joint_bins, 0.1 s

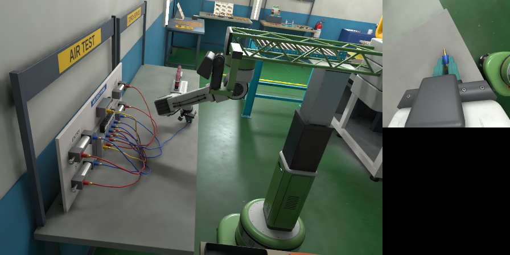R joints 1 64 107 95 -65 -47 7, 518 -448 18, -16 -47 -87, -95 32 0, 14. Torso joints 522. Base. Camera 545 1331 953, -2 -87 -49, -99 -4 12

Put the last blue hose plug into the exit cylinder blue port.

128 129 127 130 128 127 126 1 128 128 128 128
